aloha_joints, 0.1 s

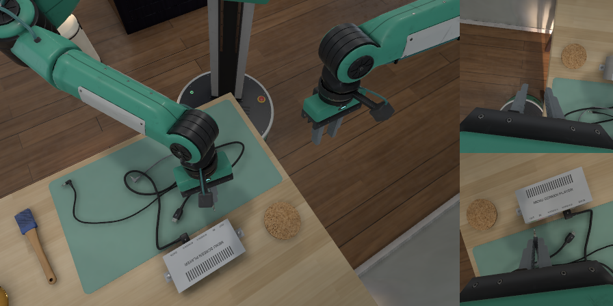R joints 84 17 -92 84 -109 70 -136, 681 16 112, 30 15 -94, 45 -89 0, 7. L joints 112 50 -115 122 -98 82 -78, 529 260 192, 21 18 -96, 53 -85 -4, 32. Torso joints 677. Camera 808 50 706, -38 0 -93, -9 100 4
[1.952, 0.880, -2.001, 2.123, -1.704, 1.425, -1.360, 0.29, 1.465, 0.301, -1.614, 1.474, -1.901, 1.230, -2.381, 0.07, 0.677]

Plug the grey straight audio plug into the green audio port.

[1.952, 0.881, -2.001, 2.123, -1.704, 1.425, -1.360, 0.29, 1.465, 0.321, -1.608, 1.471, -1.860, 1.205, -2.533, 0.00, 0.678]
